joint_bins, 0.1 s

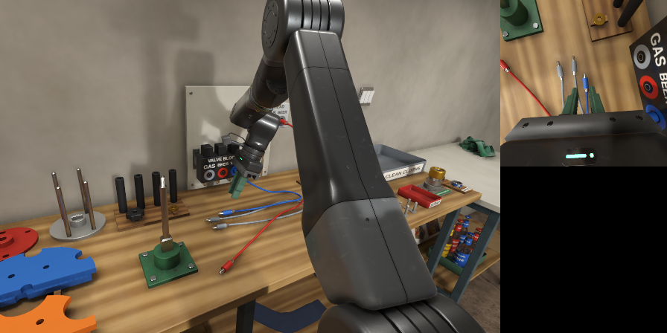R joints 10 54 63 23 68 -106, 655 -85 960, 3 36 -93, 100 -7 0, 20. Torso joints 520. Camera -16 212 1360, 82 -42 -39, -43 -90 7

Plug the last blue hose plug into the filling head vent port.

127 131 129 129 125 124 47 128
